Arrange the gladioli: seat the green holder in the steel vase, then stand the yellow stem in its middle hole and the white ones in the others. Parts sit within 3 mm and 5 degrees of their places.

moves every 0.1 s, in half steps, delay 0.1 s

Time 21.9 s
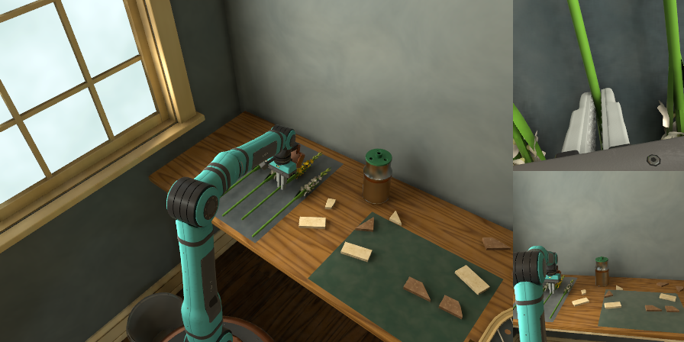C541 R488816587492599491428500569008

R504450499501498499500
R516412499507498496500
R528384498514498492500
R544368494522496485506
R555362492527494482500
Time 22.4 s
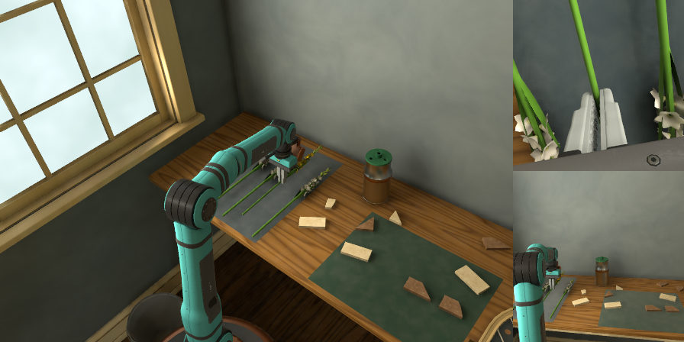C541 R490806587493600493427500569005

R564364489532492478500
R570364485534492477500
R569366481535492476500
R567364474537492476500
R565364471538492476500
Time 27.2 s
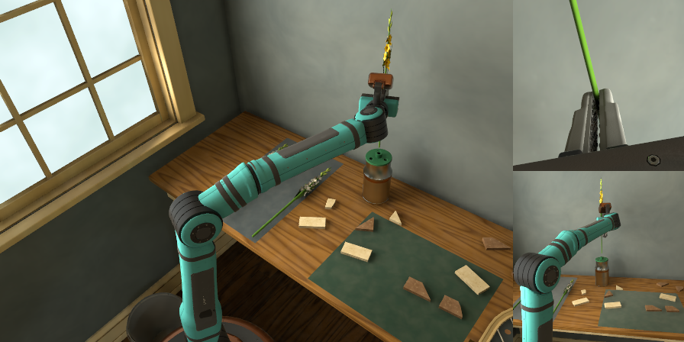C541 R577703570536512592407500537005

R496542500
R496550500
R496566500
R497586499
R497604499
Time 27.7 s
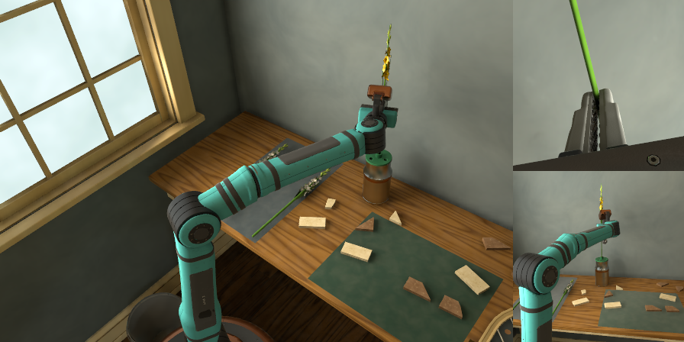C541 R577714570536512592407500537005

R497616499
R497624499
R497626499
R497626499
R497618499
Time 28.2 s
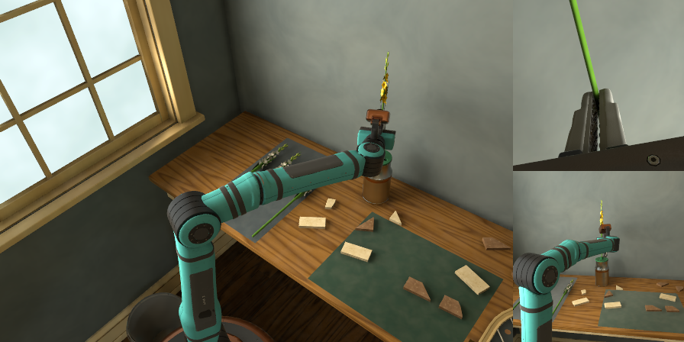C541 R577736570536511592407500537005

R496604500
R496582500
R496558500
R497536499
R497518499
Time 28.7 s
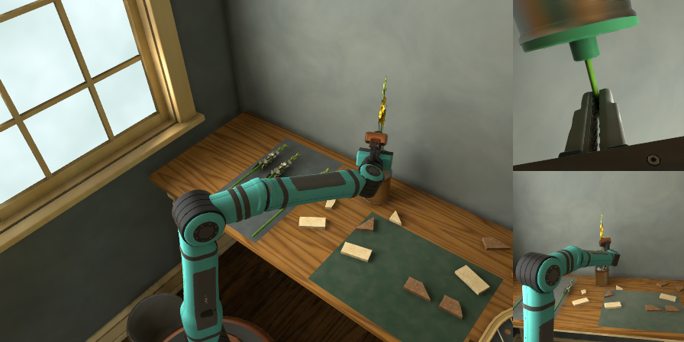C541 R577756570536512592407500537005

hold
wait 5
R497494499
hold
hold
hold
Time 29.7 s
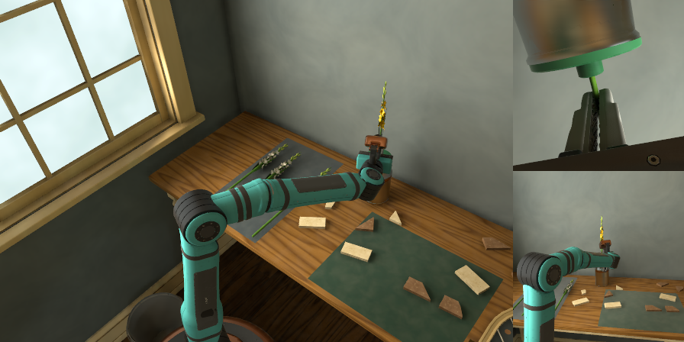C541 R577759570536512592407500537005

hold
R497496499499500498513
hold
hold
R497498499500500500500
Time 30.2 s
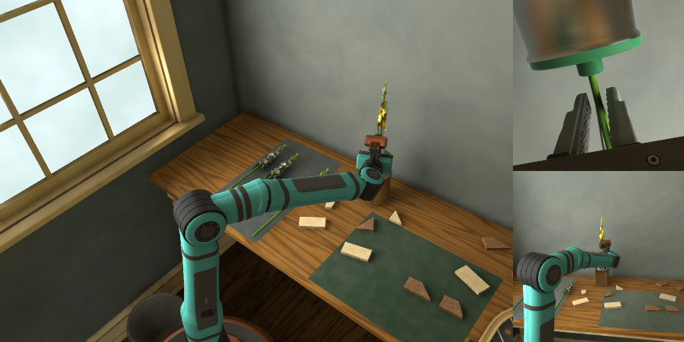C541 R577759570536512592407500537018

hold
hold
hold
R489496481
R480496456
R466490421
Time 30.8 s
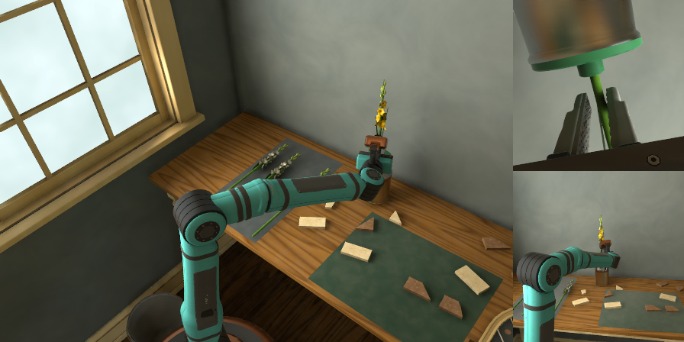C541 R577759569536512592407500537018

R454486400496500501500
R437494406486504509500
R424506432474506516503
R416522469464508524500
R419532495459510527500
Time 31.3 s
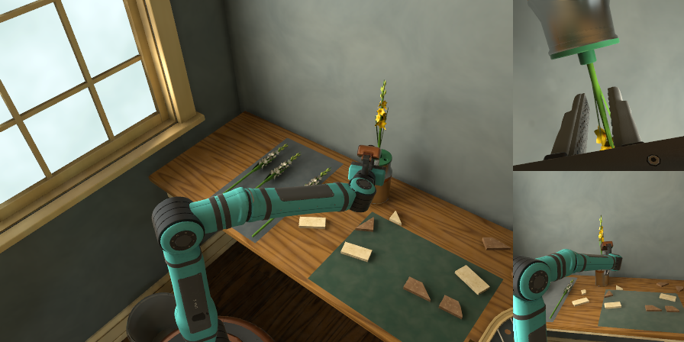C541 R567759553537521591408498538021

R423538511457510528500
R424536514455510527500
R424536516455510526500
R423534515455510527500
R423536514456510528500
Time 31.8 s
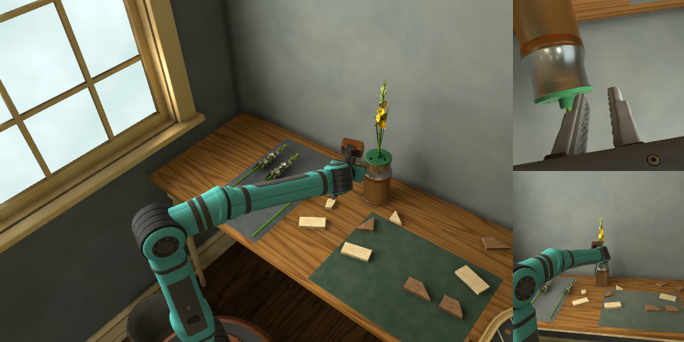C541 R553765555536549579411494544021

R422536514456510529503
R421534512456510528500
R422534511455510527500
R423534510456512528500
R423534511455512527500
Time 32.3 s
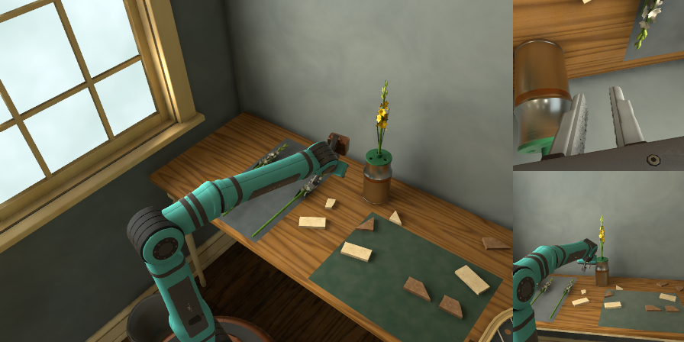C541 R536774558528578556416492553024

R422532511456512528500
R420530513456510527500
R418530511456510528500
R418530513457510529503
R418530512456510528500
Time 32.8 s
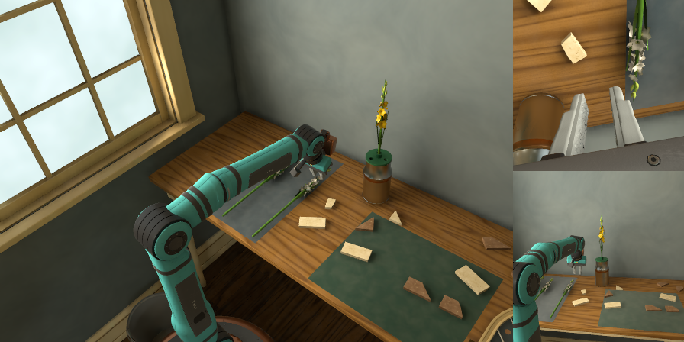C541 R523779560517594531421494561024

R417530512457510529500
R412546510456508528500
R408564510458508528500
R414588509467506524500
R425602506478506517500
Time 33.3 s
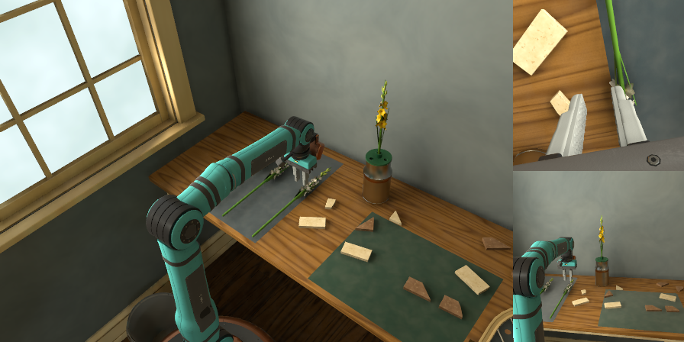C541 R505789563498600499426499568027

R442598502488502511500
R459580500494502506500
R476550501
R489524500
hold
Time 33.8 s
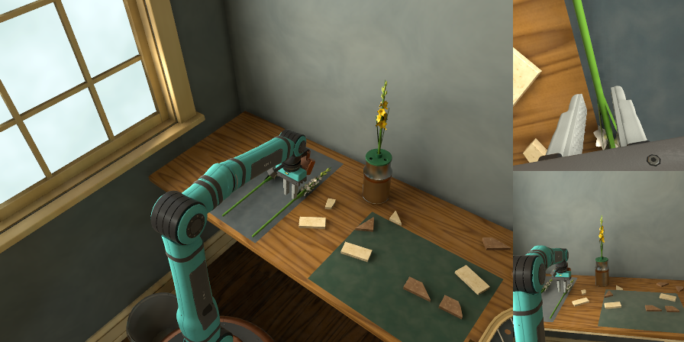C541 R496806564492599491428500569027

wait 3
R499498499
hold
R500500497
hold
hold
R499512499500500500497
R500524497
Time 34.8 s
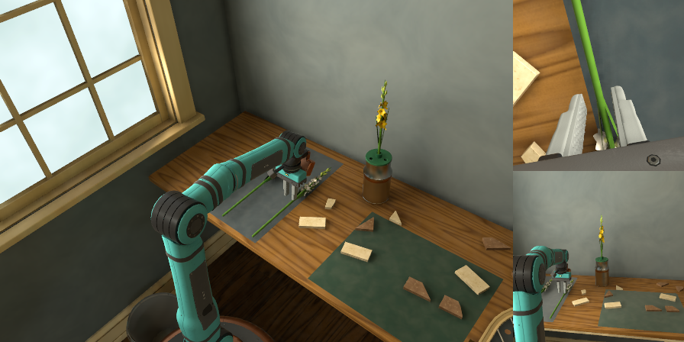C541 R496806563492599491428500569027

R500538497500500500497
R500544497
R499540496500498500497
R497532497
R499520499500500500497
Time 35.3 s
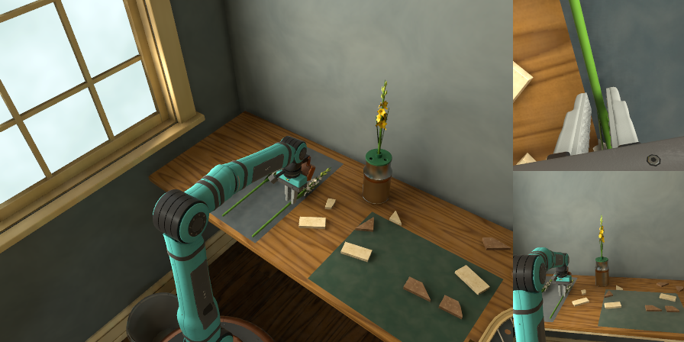C541 R496812563492599491428500569018

hold
R500502500500500500497
hold
R499498499500500500497
hold
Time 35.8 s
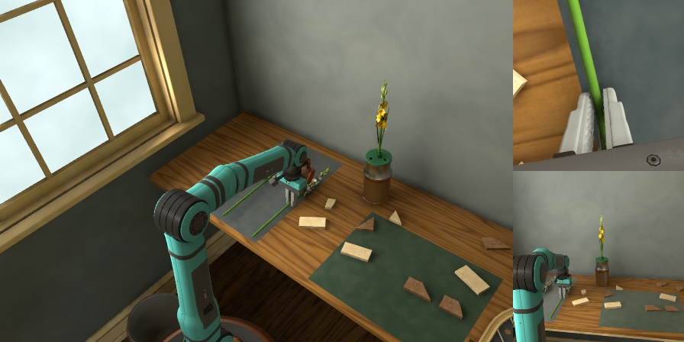C541 R496816563491599491427500569012

R499498499500500500497
hold
hold
hold
hold
R500474500501500499506
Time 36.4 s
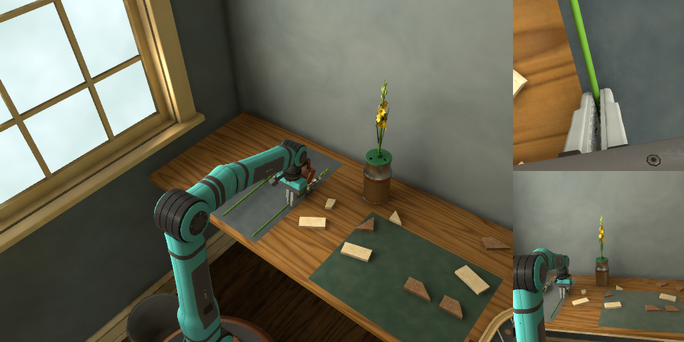C541 R496816563491599491427500569006

R506448500504500499500
R518408502510498496500
R534380504517496495500
R551366504526492489500
R565362505534490487500
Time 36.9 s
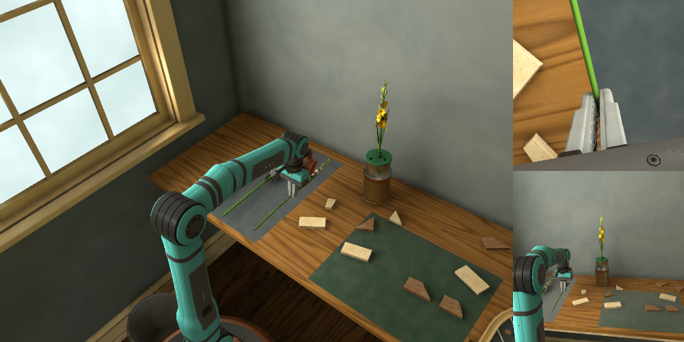C541 R499803564493600496427498568005

R573364503539488486500
R579364499542488484500
R581364497544488484500
R581364492543488483500
R579364485545488483500
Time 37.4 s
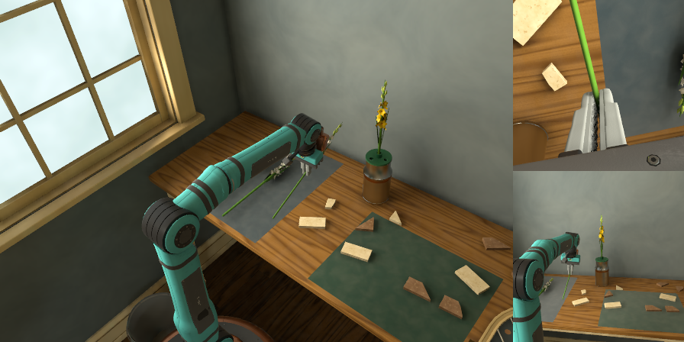C541 R514776564502597522421488560005

R579364479544488483500
R578366473546488483500
R579368471546488482500
R579368464545488482500
R580368459547486482506
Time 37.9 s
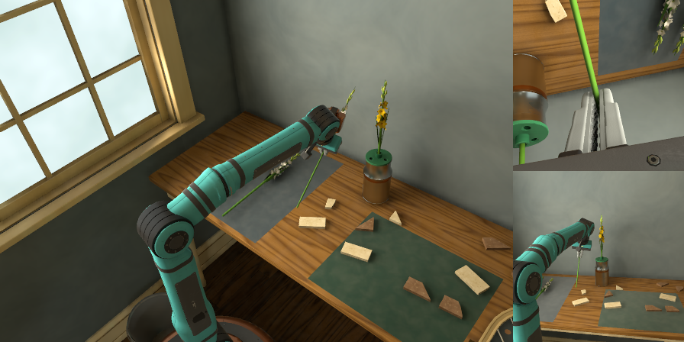C541 R529750560508586551414480548005

R582372455547486482500
R586376452548486484500
R590382450547486482500
R592386449549486483500
R598392448549486483500
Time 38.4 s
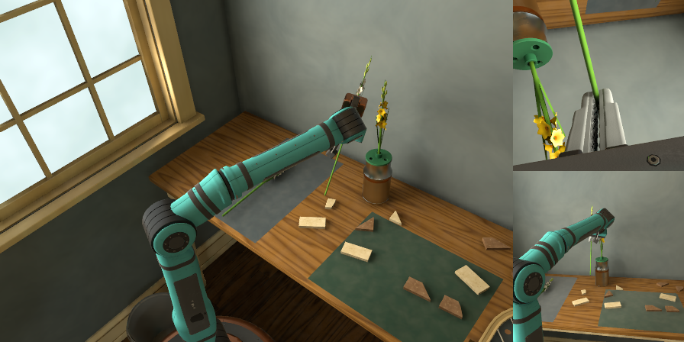C541 R546726551511565576408478532004

R604398451549488483500
R615408458547488483500
R625422470546488485500
R633440493540488488500
R637458518534490488500
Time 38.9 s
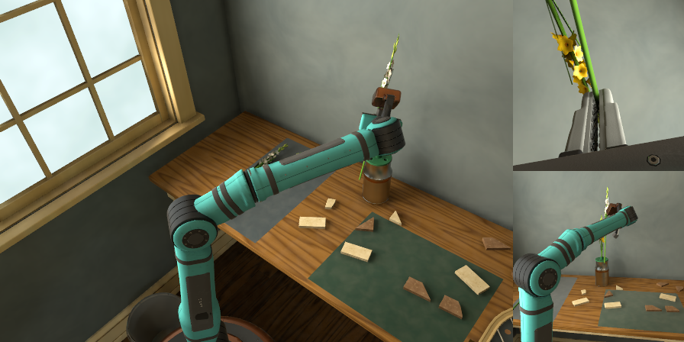C541 R568708543509537593403481517004

R626476556529492490500
R606490588521494493500
R570502615516496496500
R540510625
R519522607
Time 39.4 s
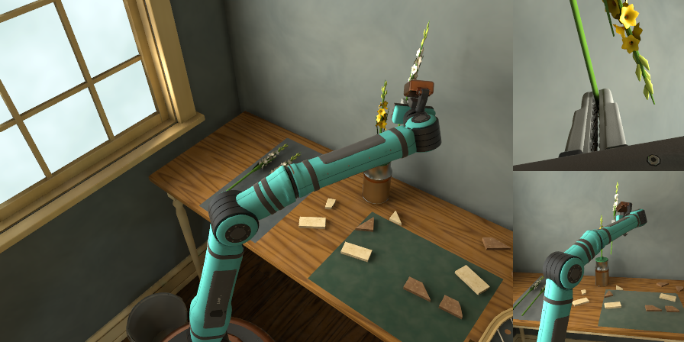C541 R591704556506521598402484510004

R506528578
R501526544
hold
hold
hold
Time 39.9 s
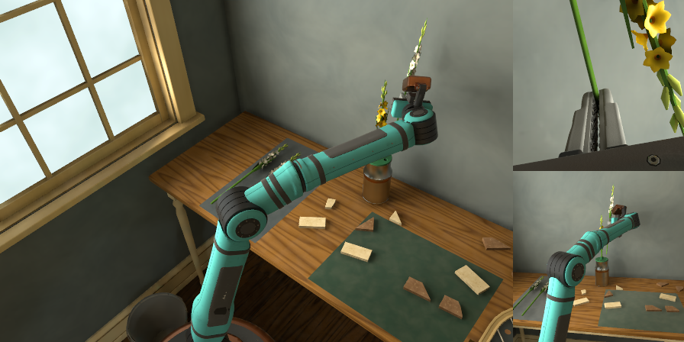C541 R593709568506519598402484510004

R496498500
hold
hold
hold
R494496498
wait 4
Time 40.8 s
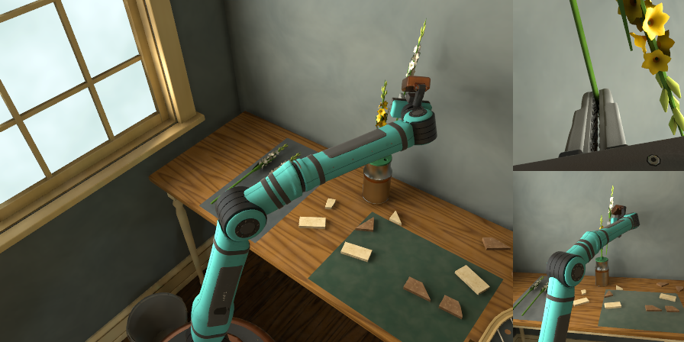C541 R592709569506520598402484509004

R494512498
R490526499
R488538497
R488542497
R490542497498500500500
R490542497
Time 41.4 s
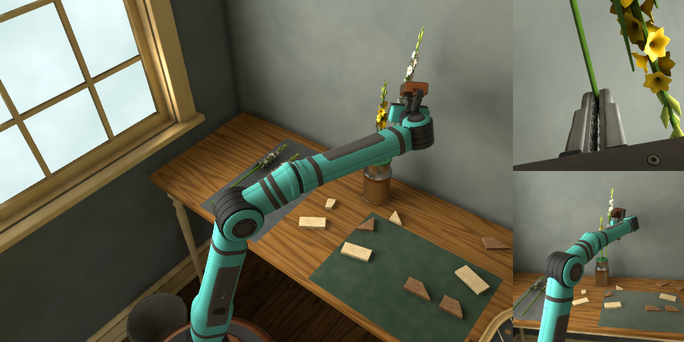C541 R591714568506519598402484509004

R488550497
R484566495
R481586493
R479602492
R477612490
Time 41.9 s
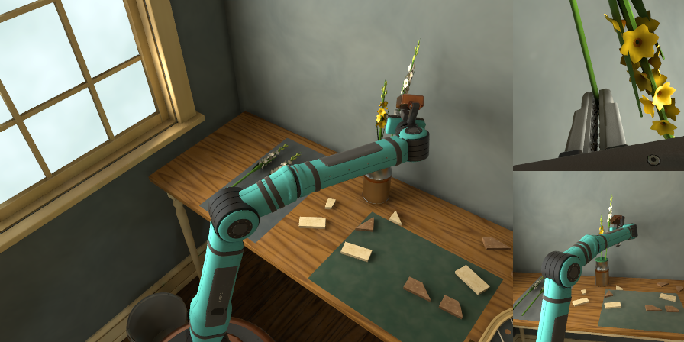C541 R589724568506520598402484510004

R477616490
R475618490
R477616492
R477602492
R481586493
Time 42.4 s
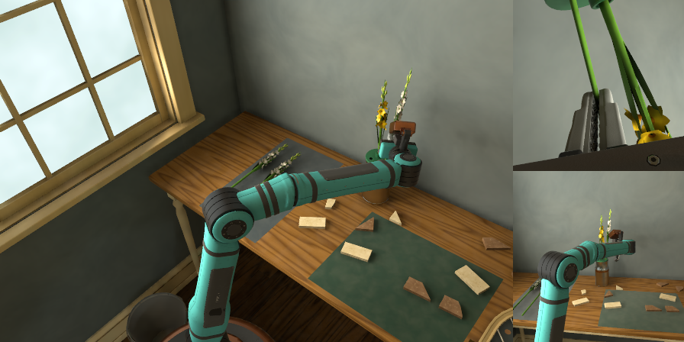C541 R585749566506520598402484510004

R486564495
R490544495
R492524497
R494510498
hold
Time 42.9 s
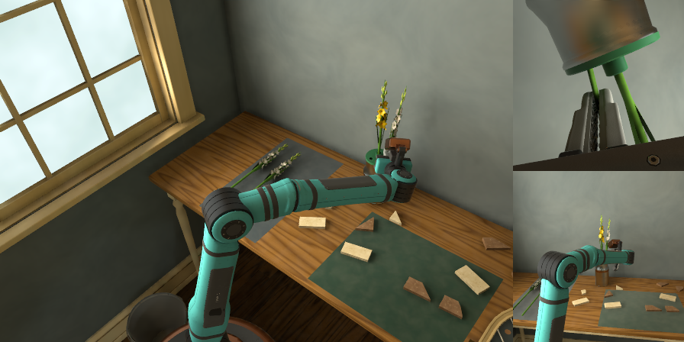C541 R583762565506520598402484510004

hold
hold
R498496498500500498514
hold
hold
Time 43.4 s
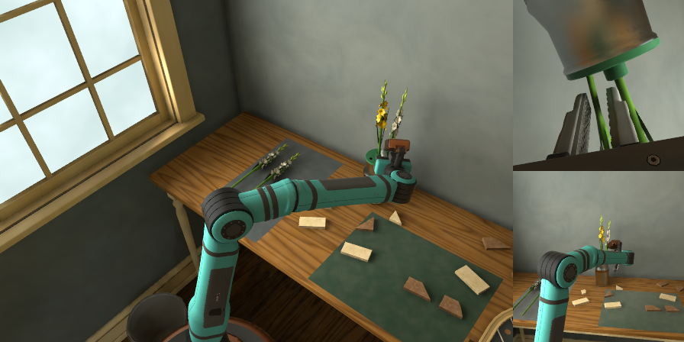C541 R583763565506520598402484510018

hold
hold
hold
R494496478
R492496454
R488490417
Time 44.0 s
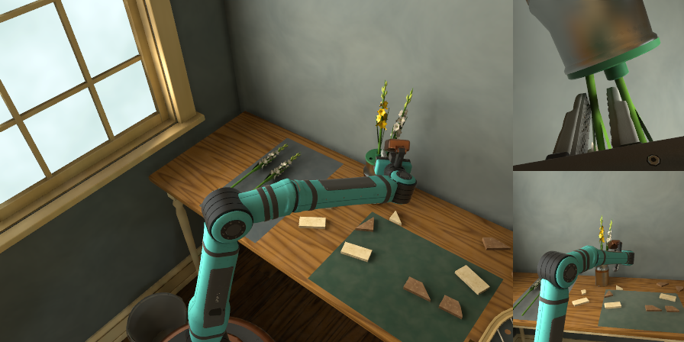C541 R583763564506520598402484510018

R480486395498502502500
R451494412486504505500
R418506448473508510500
R389518498461510514500
R378526529455512517503
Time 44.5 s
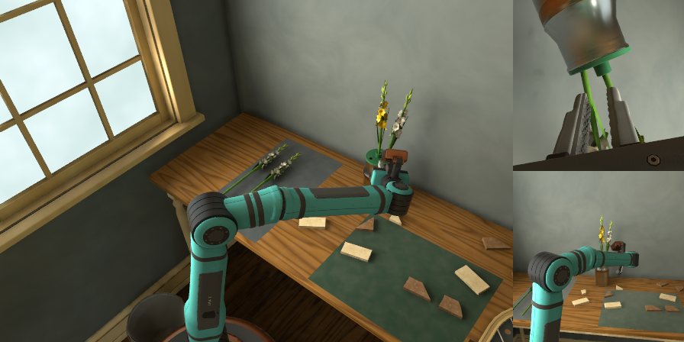C541 R575762549508528596402482513018

R377532546452514516500
R377534552452514516500
R376532552452514515500
R374532552453514517500
R373532553453514517500
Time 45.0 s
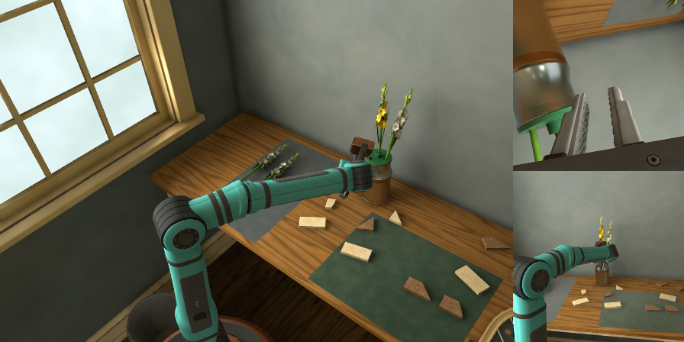C541 R551769558511557581407478528021

R373530551453514517500
R374528552453514516500
R373528549453514516503
R373528550451514517500
R373528549452514516500
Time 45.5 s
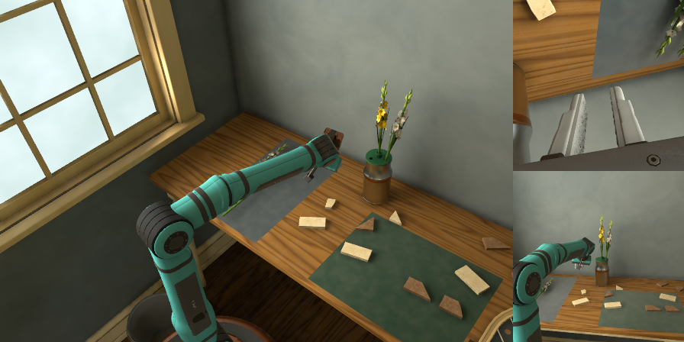C541 R527776569510581558413479544024

R371528551453514518500
R371528549452514517500
R371526550452514517500
R372526549452514517503
R370528548452514519500
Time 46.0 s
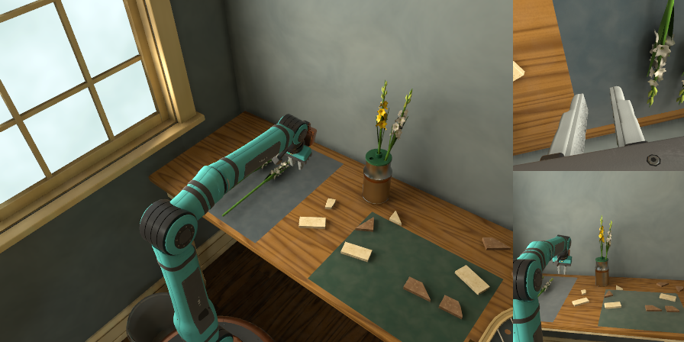C541 R502782579504596528420487558025

R370530549454514519500
R373546549458512518500
R379562545462512516500
R395584538469508513500
R413596529478506509500
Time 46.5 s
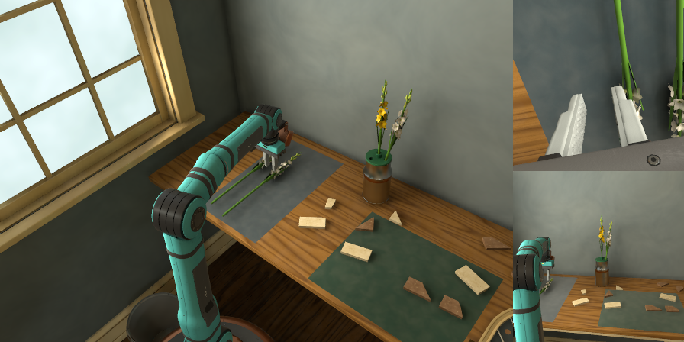C541 R477790588495600499426497567027

R437592517487504507500
R459576512
R476548504
hold
hold
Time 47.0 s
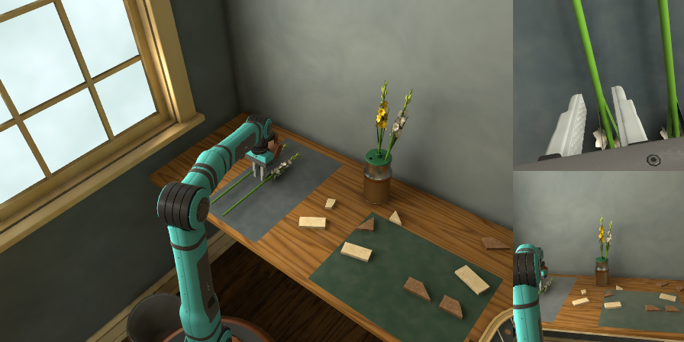C541 R467805592492599491428500569027

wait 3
R501498499
R504498499
hold
R503498497
hold
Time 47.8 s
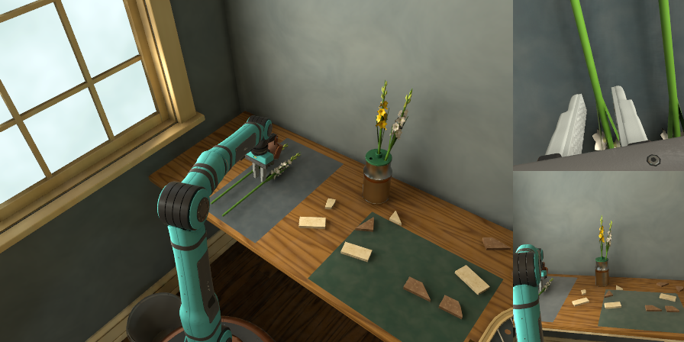C541 R467806592491599491428500569027

hold
R500510497500500500497
R499524496
R500538494500500500497
R500544494
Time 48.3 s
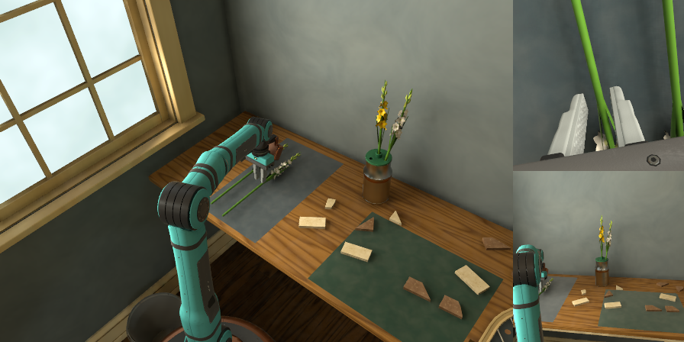C541 R467808592491599491428500569021

R500540494501500499497
R500532497
R499520499501500499497
hold
R499502499500500500497
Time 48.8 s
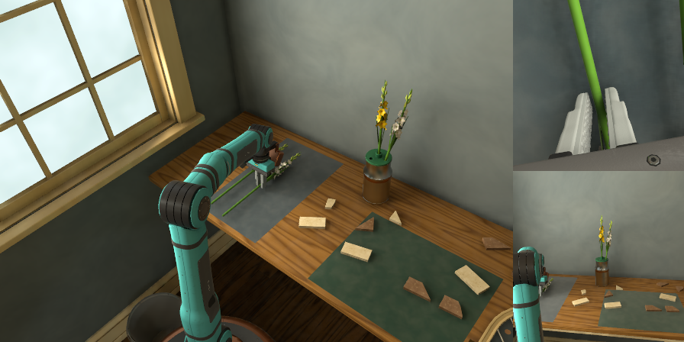C541 R467816591492599491428500569015

hold
R501498499500500500497
R501498499
R500498497500500500497
hold
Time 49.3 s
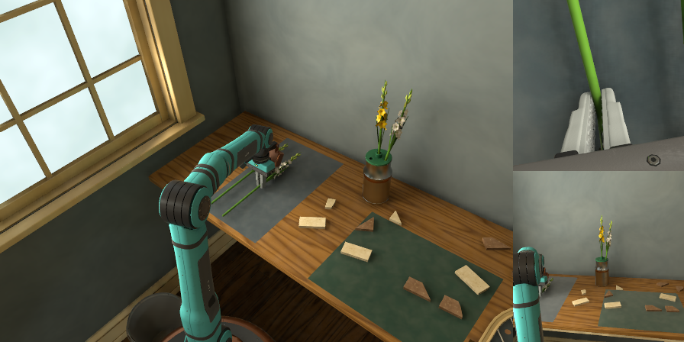C541 R467816591492599491428500569008

hold
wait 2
R503474500
R510448499500500497500
R528412501503502492500
R550388499506506483500
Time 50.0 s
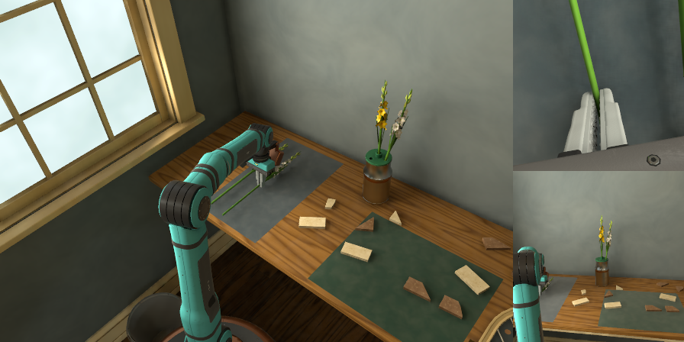C541 R468813591492599491428500569005

R575376500509508475500
R593376498512512466500
R605380497513512462500
R609382496513514457500
R610380495514514456500
